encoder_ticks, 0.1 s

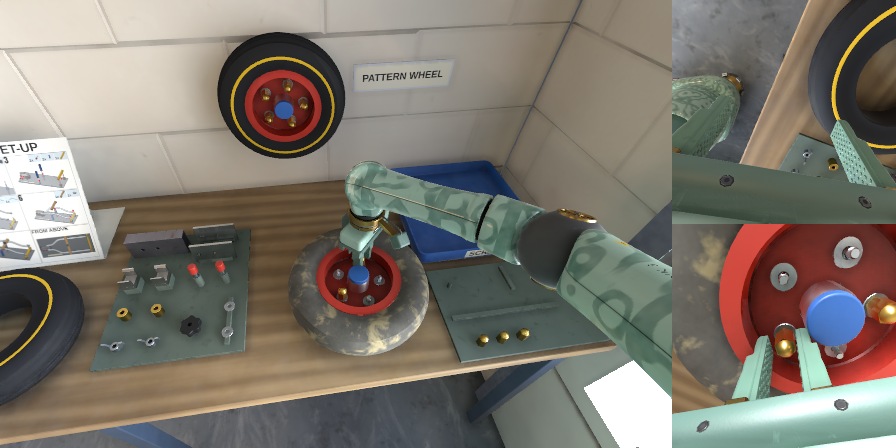R joints 63 18 -77 63 92 -96 -153, 527 -133 104, 0 -1 -100, -73 69 -1, 24. L joints 92 93 -110 99 -117 83 82, 317 553 201, -1 0 -100, 98 18 -1, 96. Torso joints 458. Base. Head -9 47. Camera 110 -12 675, 67 -10 -73, -15 -99 0
2766,2249,1172,2763,3099,952,304,24,3098,3108,798,3175,715,2996,2986,96,458,0,0,2048,1950,2584

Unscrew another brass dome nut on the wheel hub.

2767,2248,1173,2761,3101,949,533,23,3098,3108,797,3175,715,2996,2986,96,458,0,0,2048,1948,2583
